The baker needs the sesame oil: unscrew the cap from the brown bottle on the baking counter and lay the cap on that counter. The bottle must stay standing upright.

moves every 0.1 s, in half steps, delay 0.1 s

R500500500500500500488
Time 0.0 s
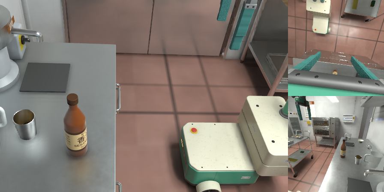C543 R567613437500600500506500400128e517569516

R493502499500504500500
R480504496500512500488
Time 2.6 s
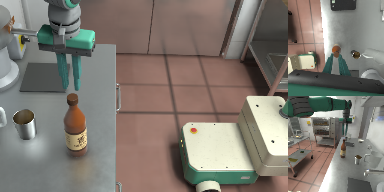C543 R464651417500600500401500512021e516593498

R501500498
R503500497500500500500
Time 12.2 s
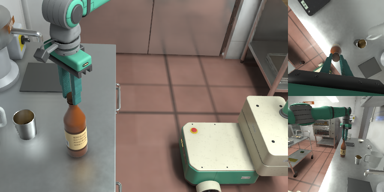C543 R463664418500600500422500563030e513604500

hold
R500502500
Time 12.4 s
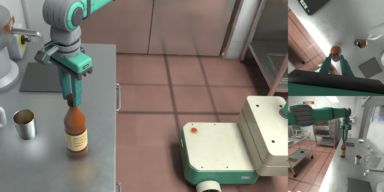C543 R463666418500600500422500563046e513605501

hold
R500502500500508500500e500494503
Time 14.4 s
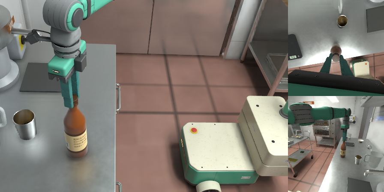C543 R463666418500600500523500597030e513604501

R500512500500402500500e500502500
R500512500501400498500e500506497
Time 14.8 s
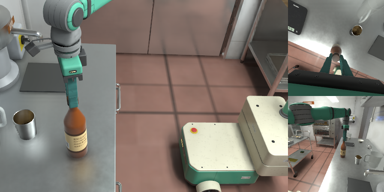C543 R463666418500600499458501591030e513604501

R502500501500440500500
R499488502502476501500
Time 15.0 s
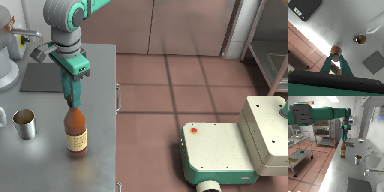C543 R463666418500600499429501571030e513604501

R499476502
R500468500
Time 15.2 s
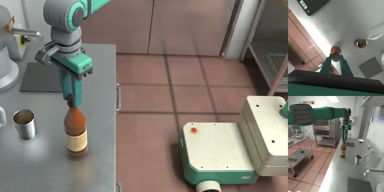C543 R463665418500600500423500563030e513604501

R500470500
R501476498
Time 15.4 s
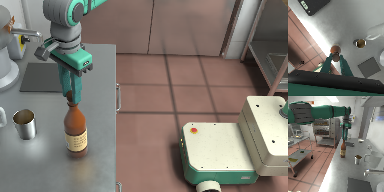C543 R463662418500600500422500563030e513602501

R500486500
hold
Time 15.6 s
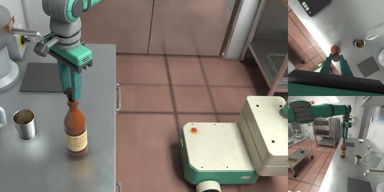C543 R463659418500600500422500563030e514601500

hold
hold
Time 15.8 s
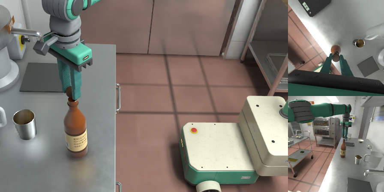C543 R463659418500600500422500563030e514600500

R503498515500502500500
R506498536
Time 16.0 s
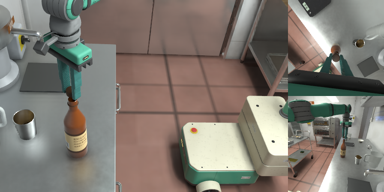C543 R463659418500600500422500563030e514600500

R509498570498504499500e465494594
R513502595500506497500e463494621
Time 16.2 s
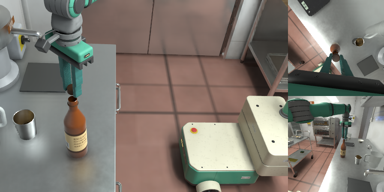C543 R464658422499600500423499564030e511600505

R513512611500508497500e467502632
R514528607500508497500e476514624
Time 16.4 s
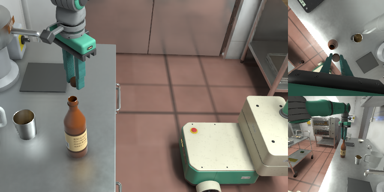C543 R465659432499600500424499565030e507599518

R513552595501506498500e483528606
R511574580501506498500e489540587
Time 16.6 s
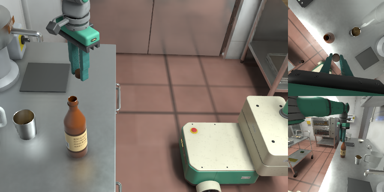C543 R466661443499600499426500568030e504601532

R509594560501508498500e492550564
R506602542501508498500e495554546
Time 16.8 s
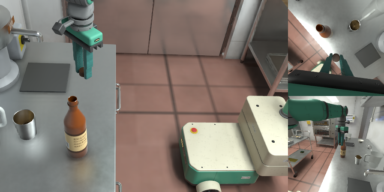C543 R468671453500600500428500570030e503608545

R505608525500506500500e498558527
R501610517500506500500e499560517
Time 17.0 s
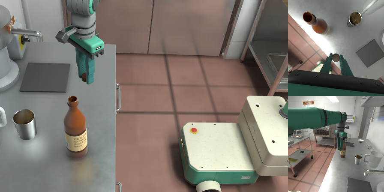C543 R468680457500600500430500571030e503611547

R501612508500506500500e502562507
R499610504500508500500e502560501
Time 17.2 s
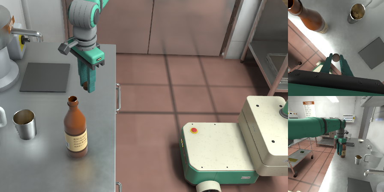C543 R468692458500600500431500573030e503617549

R499604502500508500500e504556498
R500596500499506502500e505552497
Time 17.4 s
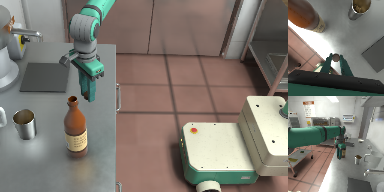C543 R468704459500600500434500575030e503624549

R501578498499506502500e505544497
R500560500e504534495
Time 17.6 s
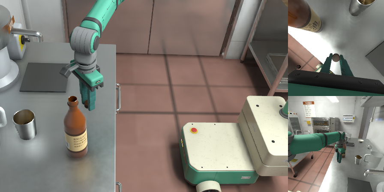C543 R468714459500600500435500576030e503629548

R500540500500502500500
R500524500500502500500
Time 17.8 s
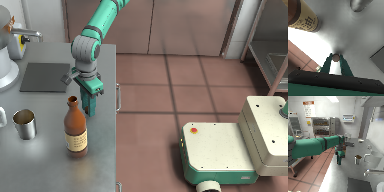C543 R468721459500600500437500577030e504633548

R500516500
R500512500
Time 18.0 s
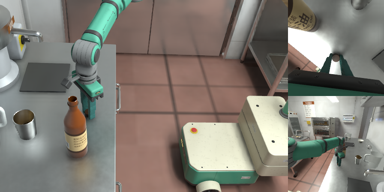C543 R468725459500600500437500578030e504636547

hold
hold
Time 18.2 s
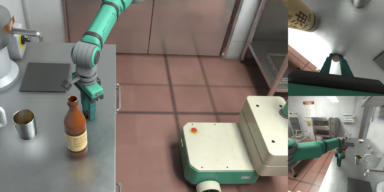C543 R468726459500600500437500578030e504636547

R500500500500500500525
hold
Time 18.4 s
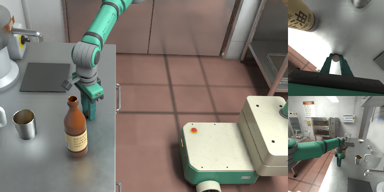C543 R468726459500600500437500578030e504636547

hold
hold
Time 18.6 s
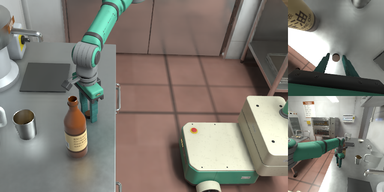C543 R468726459500600500437500578056e504636547

hold
R500490500
R500474500500500500512
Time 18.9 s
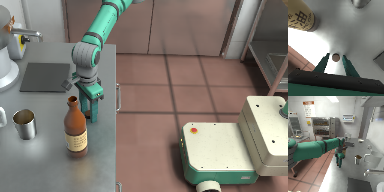C543 R468726459500600500437500578055e504636547

R500450503
R503430505500500500525e494458513
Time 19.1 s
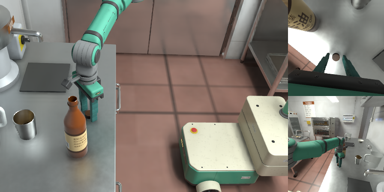C543 R468722459500600500437500578067e504633548

R508416509e493450520
R510410516500500500513e495448525
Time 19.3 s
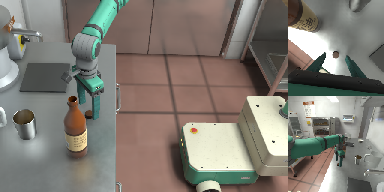C543 R469716460500600500437500578091e503631549

R513410522e498450530
R516410527501500498512e500450534
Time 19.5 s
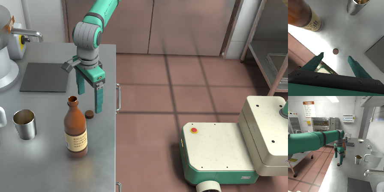C543 R470706461499600500437500578104e503625552

R521414531e502452538
R524420534501500498512e505456541
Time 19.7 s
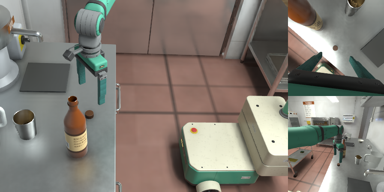C543 R471697464499600500438500578116e503620556

R519442530e506468534
R513466522
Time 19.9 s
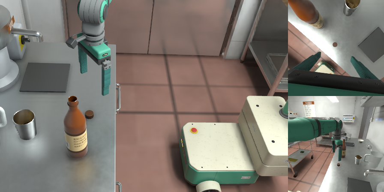C543 R474688468499600500438500578128e503615560

R507484511
hold
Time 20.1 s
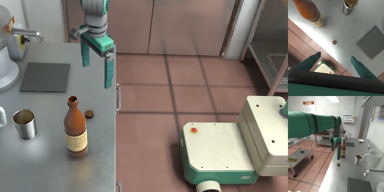C543 R476683470499600500437500578128e504612563

hold
hold
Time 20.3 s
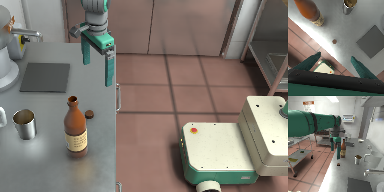C543 R476683471500600500437500578128e504612563

hold
hold
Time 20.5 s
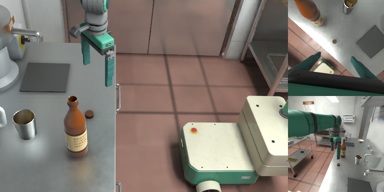C543 R476683470500600500437500578128e504612563

hold
hold
